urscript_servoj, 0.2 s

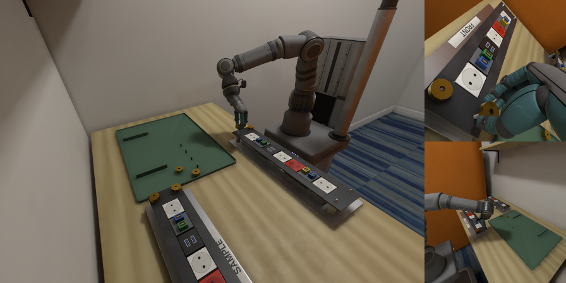R joints -40 17 -61 100 51 85 -113, 436 22 85, 0 -1 -100, 15 99 -1, 17, tips 12 23 104, 19 51 105, 3 54 105. Torso joints 411. Base. Camera 854 552 453, -40 -73 -55, -86 50 -3
servoj([-0.6976, 0.3042, -1.0685, 1.7410, 0.8903, 1.4841, -1.9788])
rq_move(201)
set_thumb([0.012, 0.023, 0.104])
set_index([0.019, 0.051, 0.105])
set_middle([0.003, 0.054, 0.105])
set_torso([0.411])
set_base([0.000, 0.000, 0.0000])

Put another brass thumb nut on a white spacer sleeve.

servoj([-0.7014, 0.2990, -1.0654, 1.7683, 0.8954, 1.4552, -2.0007])
rq_move(249)
set_thumb([0.014, 0.036, 0.101])
set_index([0.018, 0.042, 0.102])
set_middle([0.003, 0.049, 0.104])
